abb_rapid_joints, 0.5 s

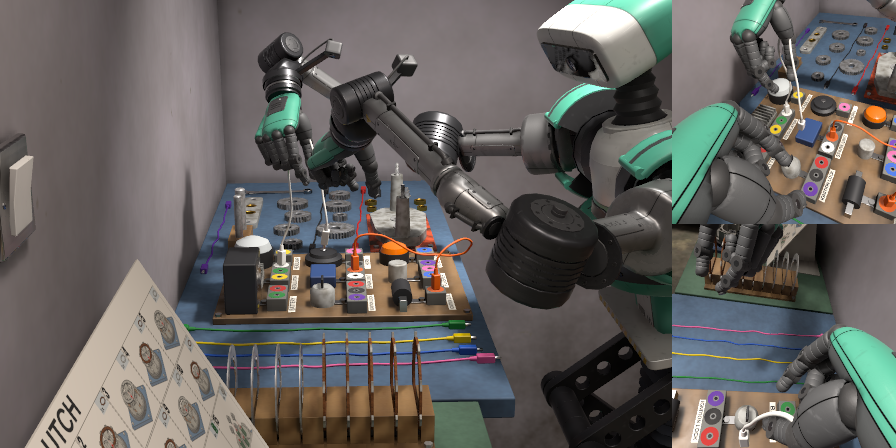R joints 88 29 -38 67 99 -107 -21, 548 -139 213, -36 13 -93, 34 94 0, 11, tips 15 28 124, 15 65 125, 7 44 74, -10 40 66, -21 39 60. L joints 103 46 -69 104 112 -65 23, 466 6 230, -34 -38 -86, -70 72 -4, 13, tips 15 -27 125, 15 -67 125, 6 -44 75, -10 -40 66, -22 -39 60. Torso joints 190. Base. Camera 495 1373 591, 1 -96 -29, -100 0 -2
T_ROB_R: MoveAbsJ [88.5,28.9,-37.8,66.9,99.0,-106.5,-21.1], vmax, fine, tool0;
T_ROB_R: g_MoveTo 10.9;
T_ROB_R: Set_thumb [14.7,28.5,124.4];
T_ROB_R: Set_index [15.0,65.0,125.1];
T_ROB_R: Set_middle [6.6,43.7,74.0];
T_ROB_R: Set_ring [-10.0,40.2,66.4];
T_ROB_R: Set_little [-21.3,39.0,59.9];
T_ROB_L: MoveAbsJ [102.9,45.6,-69.2,103.6,112.4,-65.2,23.0], vmax, fine, tool0;
T_ROB_L: g_MoveTo 13.4;
T_ROB_L: Set_thumb [14.6,-26.9,124.6];
T_ROB_L: Set_index [15.2,-67.0,125.4];
T_ROB_L: Set_middle [6.1,-43.5,74.6];
T_ROB_L: Set_ring [-10.0,-40.1,65.7];
T_ROB_L: Set_little [-21.6,-39.3,59.5];
Set_torso [190.4];
Set_base [0.0,0.0,0.0];

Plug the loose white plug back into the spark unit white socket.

T_ROB_R: MoveAbsJ [88.3,28.9,-37.8,66.9,99.0,-106.5,-21.2], vmax, fine, tool0;
T_ROB_R: g_MoveTo 11.5;
T_ROB_R: Set_thumb [15.4,28.5,124.4];
T_ROB_R: Set_index [14.7,64.7,125.1];
T_ROB_R: Set_middle [6.6,43.2,73.7];
T_ROB_R: Set_ring [-10.1,40.3,66.0];
T_ROB_R: Set_little [-21.0,38.6,59.6];
T_ROB_L: MoveAbsJ [103.2,44.2,-77.7,109.6,89.3,-51.2,56.2], vmax, fine, tool0;
T_ROB_L: g_MoveTo 13.9;
T_ROB_L: Set_thumb [14.7,-26.9,124.6];
T_ROB_L: Set_index [14.5,-67.0,125.7];
T_ROB_L: Set_middle [6.5,-44.1,74.0];
T_ROB_L: Set_ring [-10.0,-40.0,65.7];
T_ROB_L: Set_little [-21.4,-39.2,59.7];
Set_base [0.1,0.0,0.0];
